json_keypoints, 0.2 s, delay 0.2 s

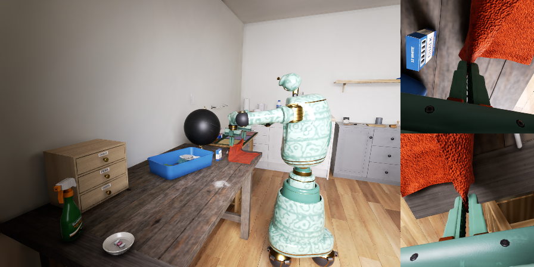R 483 -146 127, 7 -1 -100, 100 -1 7, 7. L 504 129 130, 7 -1 -100, -100 2 -7, 4. Base. Camera 23 1704 539, 42 -89 -19, -90 -43 0
{"right": {"points": [474.2, -144.2, 246.3, 469.4, -145.6, 125.7, 495.8, -145.8, 127.5]}, "left": {"points": [496.2, 130.6, 250.0, 492.5, 129.2, 129.5, 516.3, 128.8, 131.1]}, "base": [0.0, 0.0, 0.000]}

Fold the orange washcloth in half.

{"right": {"points": [440.9, -143.7, 226.7, 436.1, -144.5, 106.1, 461.6, -145.2, 107.8]}, "left": {"points": [459.9, 132.8, 229.4, 456.2, 131.4, 108.9, 480.5, 130.5, 110.6]}, "base": [-0.1, -0.2, 0.000]}
